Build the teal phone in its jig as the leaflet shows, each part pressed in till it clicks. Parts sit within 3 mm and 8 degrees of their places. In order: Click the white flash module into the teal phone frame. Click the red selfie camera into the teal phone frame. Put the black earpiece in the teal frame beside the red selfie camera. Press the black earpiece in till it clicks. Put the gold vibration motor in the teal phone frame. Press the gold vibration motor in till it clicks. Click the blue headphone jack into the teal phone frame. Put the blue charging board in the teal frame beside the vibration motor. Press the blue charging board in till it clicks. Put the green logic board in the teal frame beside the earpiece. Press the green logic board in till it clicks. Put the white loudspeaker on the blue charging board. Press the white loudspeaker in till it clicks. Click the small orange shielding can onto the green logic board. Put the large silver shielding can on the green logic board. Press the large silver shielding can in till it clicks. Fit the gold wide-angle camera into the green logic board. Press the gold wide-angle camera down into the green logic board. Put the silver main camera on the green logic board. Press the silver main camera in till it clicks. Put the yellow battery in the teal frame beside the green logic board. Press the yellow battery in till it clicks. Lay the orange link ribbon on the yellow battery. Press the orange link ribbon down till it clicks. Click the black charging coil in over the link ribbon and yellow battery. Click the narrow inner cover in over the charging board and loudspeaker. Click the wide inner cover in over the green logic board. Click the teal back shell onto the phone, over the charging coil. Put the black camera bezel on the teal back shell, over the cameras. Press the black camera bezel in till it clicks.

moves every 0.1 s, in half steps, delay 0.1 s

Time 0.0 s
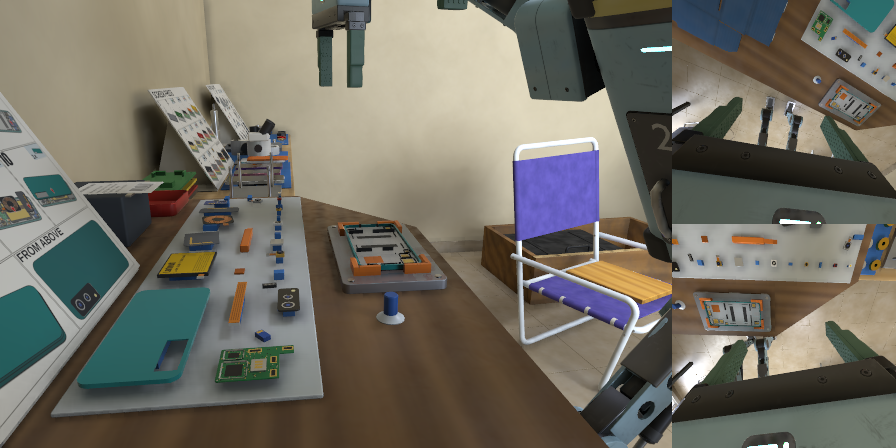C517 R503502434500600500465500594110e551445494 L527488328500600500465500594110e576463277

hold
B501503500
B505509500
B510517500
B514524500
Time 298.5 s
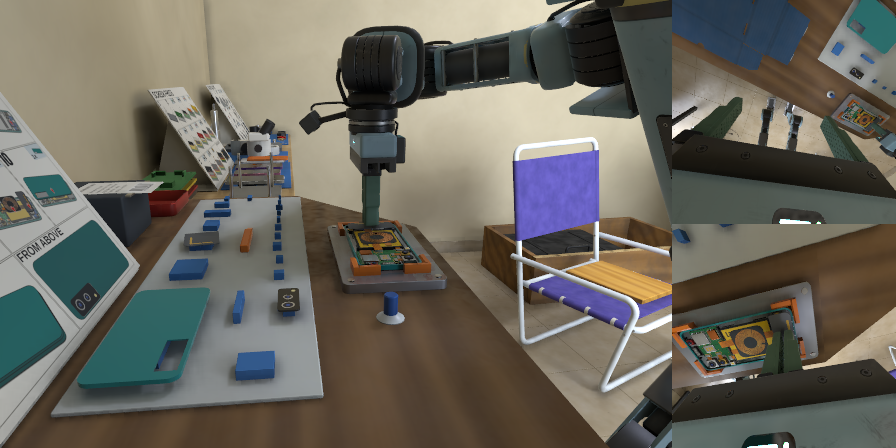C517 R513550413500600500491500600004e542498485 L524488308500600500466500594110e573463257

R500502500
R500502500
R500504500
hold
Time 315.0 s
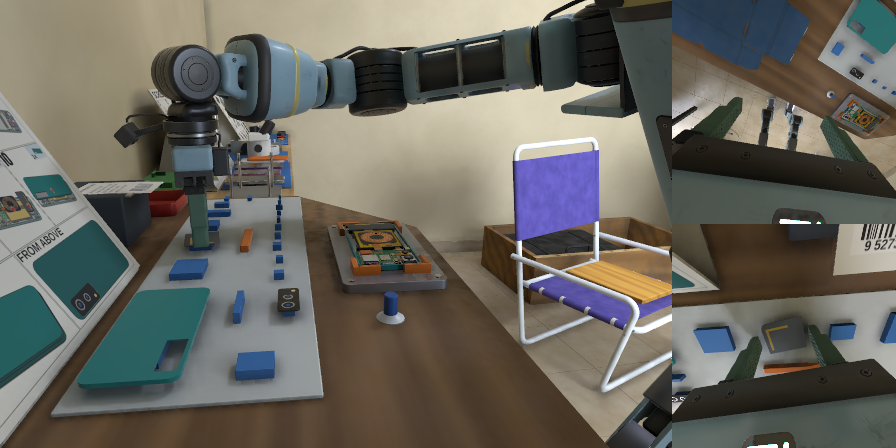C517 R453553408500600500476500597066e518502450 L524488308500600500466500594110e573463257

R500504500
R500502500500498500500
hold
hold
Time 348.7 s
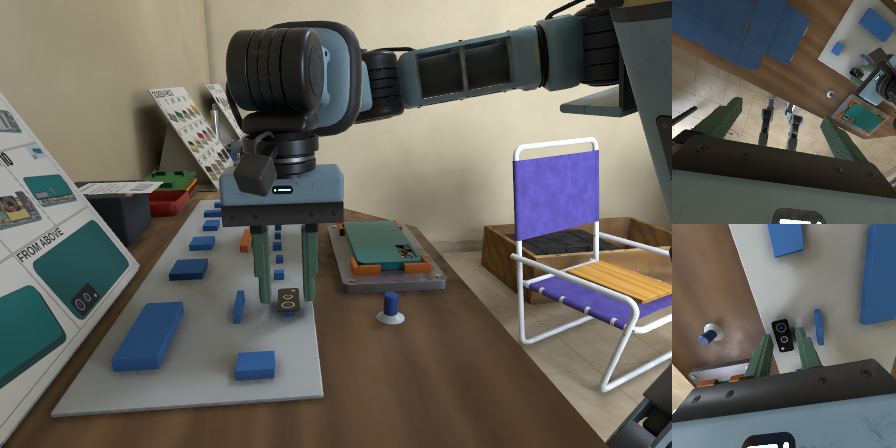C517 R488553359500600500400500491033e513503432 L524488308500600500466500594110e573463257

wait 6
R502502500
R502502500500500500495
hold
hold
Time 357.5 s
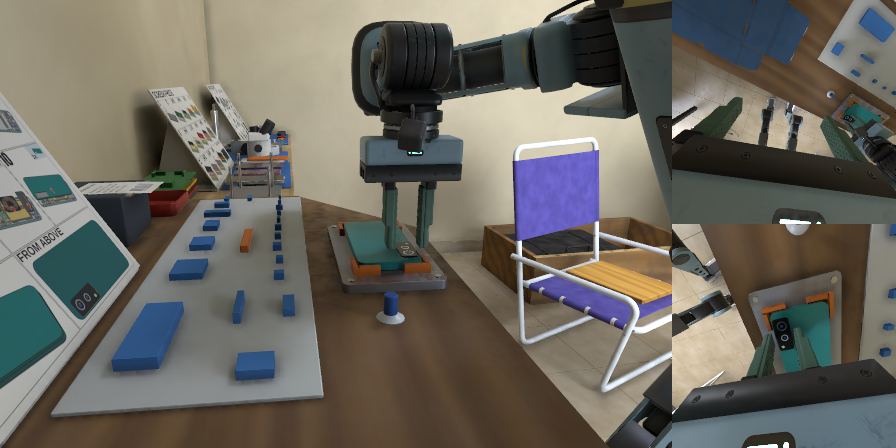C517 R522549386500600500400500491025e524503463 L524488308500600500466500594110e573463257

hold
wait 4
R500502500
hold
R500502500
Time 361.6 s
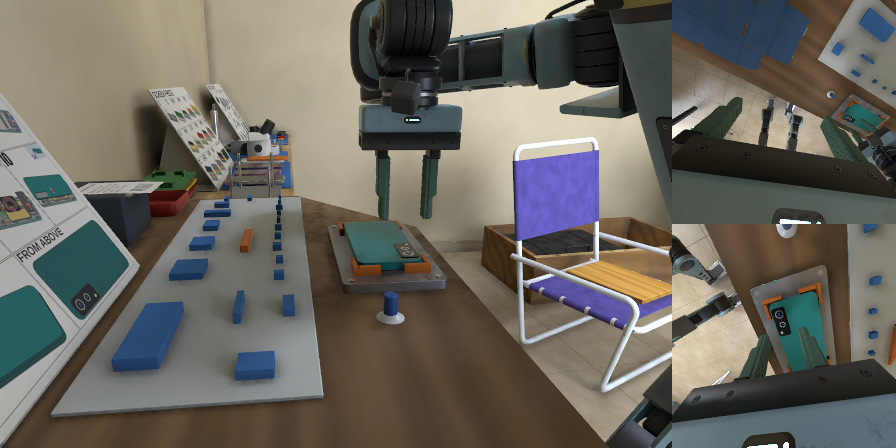C517 R521539388499600500400499500048e524498465 L524488308500600500466500594110e573463257

R488490525500532500540
R488490525500532500533
R490490525500530500500
R490490525500530500500
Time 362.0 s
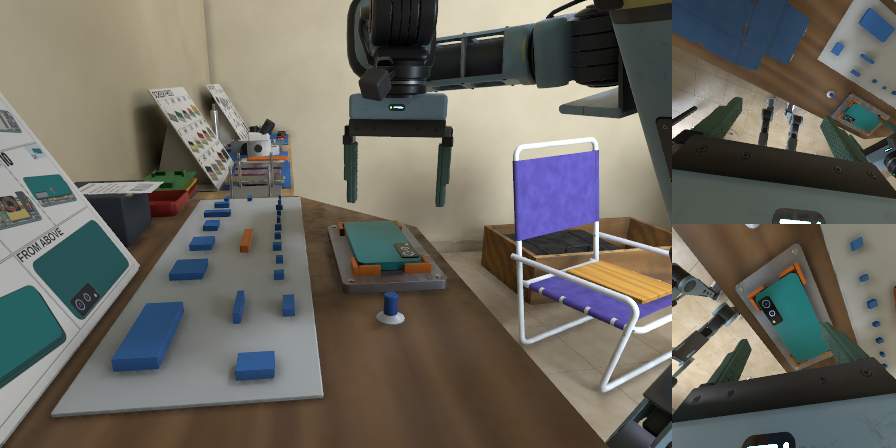C517 R519537394500600500403500523106e527496470 L524487308500600500466500594110e573463257

R488490525500532500500
R488490525500532500500
R490490525500532500500
R490490525500532500500
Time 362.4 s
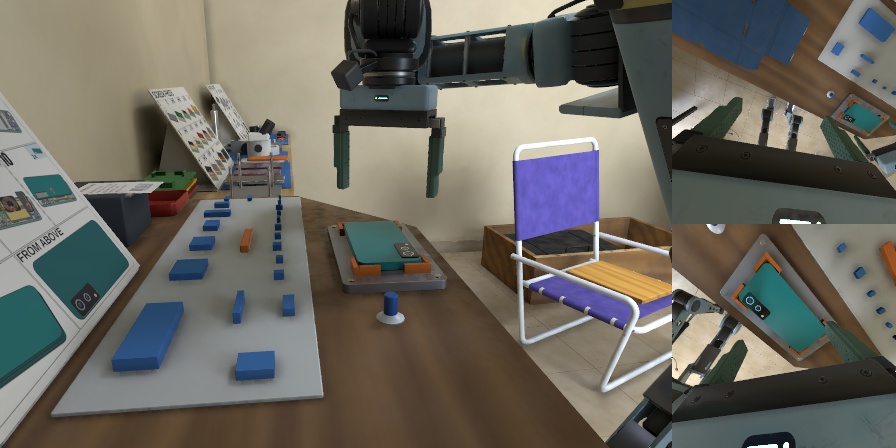C517 R517534399500600499411500546110e531495474 L524488308500600500466500594110e573463257

R488490525500530500500
R488490525500530500500
R490490525500532500500
R490490525502532500500
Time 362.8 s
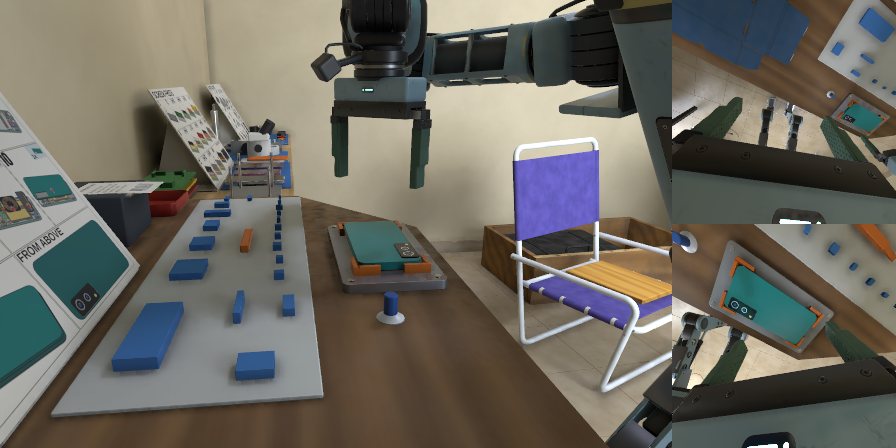C517 R514532405500600499425500566110e534493478 L524488308500600500466500594110e573463257

R490490525502532500500
R488490525500530500500
R488490527500530500500
R490490527500532500500
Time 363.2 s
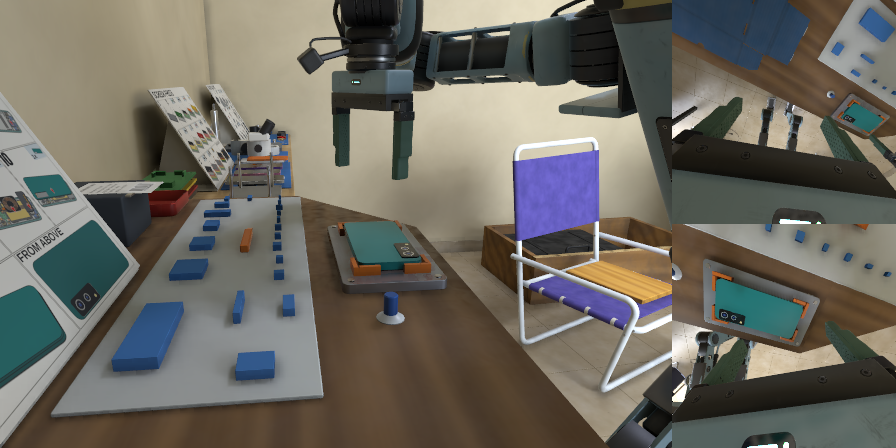C517 R512530411500600500443500582110e537492481 L524488308500600500466500594110e573463257

R490490525500532500500
R488490525500532500500e517486517
R490490525500530500500e515490513
R490490525500528500500e515492513
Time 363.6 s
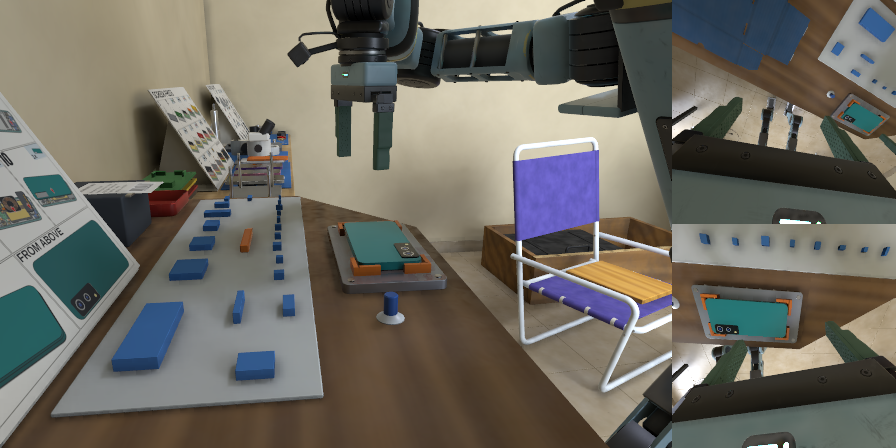C517 R509528416500600500465500594110e541490485 L524487308500600500466500594110e573463257

R492494521500526500500e511496507
R491494517500522500500
R493496515500518500500
R495494510500512500500
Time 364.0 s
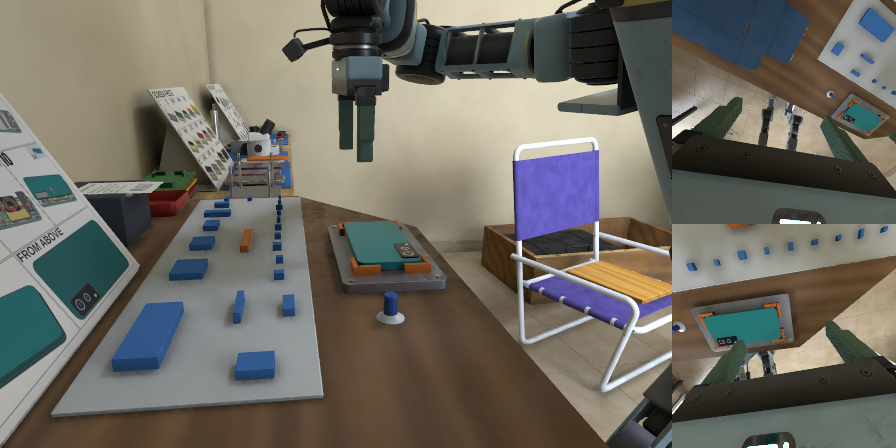C517 R508526421500600500484500599110e544489487 L524487308500600500466500594110e573463257

R498496504500506500500
R500500502
hold
R500500500
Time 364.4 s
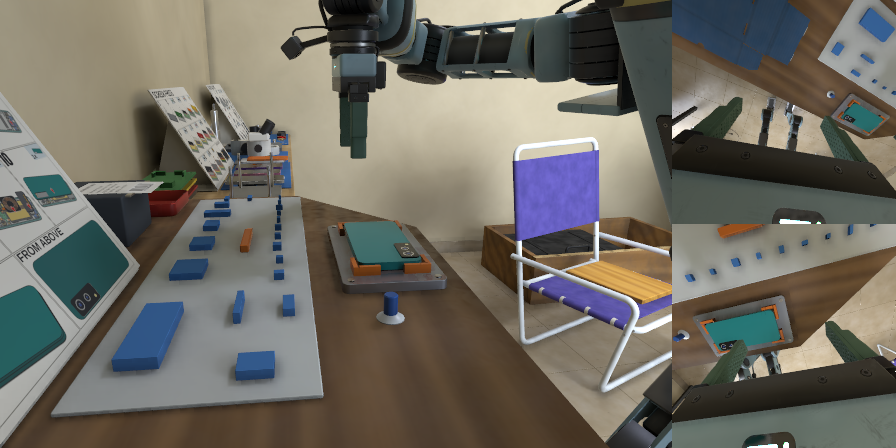C517 R507525423500600500490500600110e544489488 L524488308500600500466500594110e573463257

hold
hold
hold
hold
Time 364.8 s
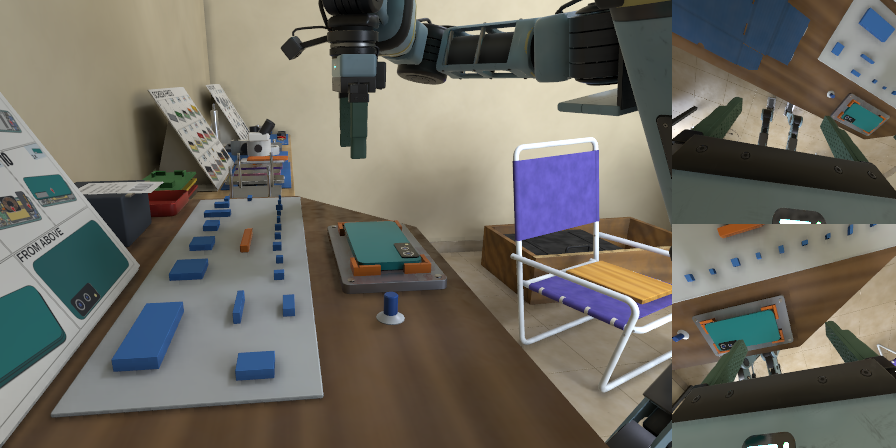C517 R507525423500600500490500599110e544489488 L524488308500600500466500594110e573463257

hold
hold
hold
hold
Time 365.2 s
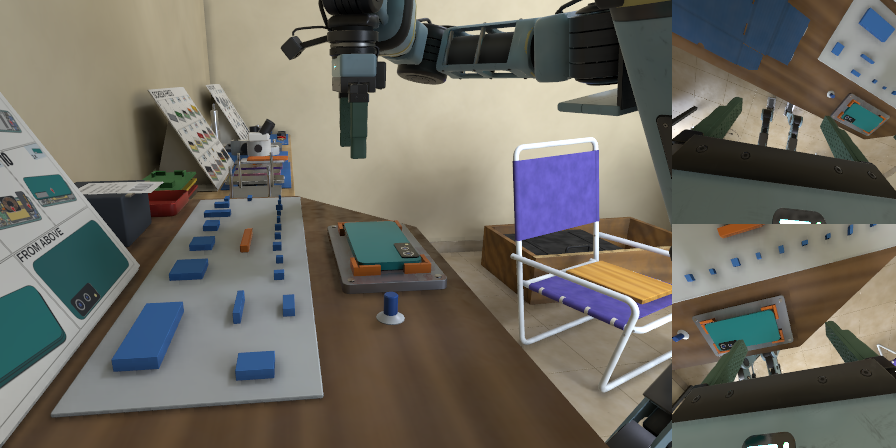C517 R507525423500600500490500599110e544489488 L524488308500600500466500594110e573463257

done
